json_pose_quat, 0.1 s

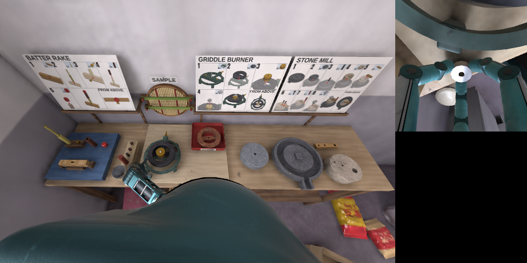R 255 390 837, 0 0 -100, -70 -72 0, 26, tips 0 -21 152, 19 11 152, -18 11 152. Base. Camera 98 19 1715, 53 14 -84, 26 -97 0
{"arm": {"position": [0.255, 0.390, 0.837], "rotation": [0.001, 0.926, -0.377, -0.001], "gripper": 0.026, "thumb": [0.000, -0.021, 0.152], "index": [0.019, 0.011, 0.152], "middle": [-0.018, 0.011, 0.152]}, "base": [0.000, 0.000, 0.000]}

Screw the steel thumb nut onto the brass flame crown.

{"arm": {"position": [0.256, 0.390, 0.851], "rotation": [0.001, 0.925, -0.381, -0.001], "gripper": 0.011, "thumb": [0.000, -0.006, 0.145], "index": [-0.002, -0.002, 0.141], "middle": [0.002, -0.001, 0.141]}}
